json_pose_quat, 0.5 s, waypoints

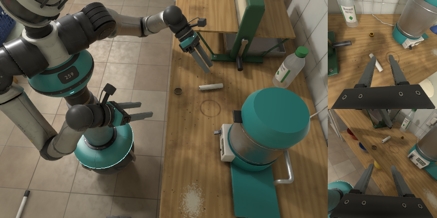R 322 126 129, 9 81 -58, 98 3 18, 53. L 333 434 129, 75 15 -64, 41 -87 27, 39. Camera 669 -74 778, -40 34 -85, 65 76 -1
{"right": {"position": [0.322, 0.126, 0.129], "rotation": [0.265, -0.590, -0.666, -0.372], "gripper": 0.053}, "left": {"position": [0.333, 0.434, 0.129], "rotation": [0.035, 0.870, 0.254, 0.421], "gripper": 0.039}}

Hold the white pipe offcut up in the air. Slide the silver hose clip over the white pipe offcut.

{"right": {"position": [0.285, 0.300, 0.093], "rotation": [0.249, -0.535, -0.783, -0.195]}, "left": {"position": [0.366, 0.467, 0.092], "rotation": [-0.060, 0.866, 0.453, 0.204]}}
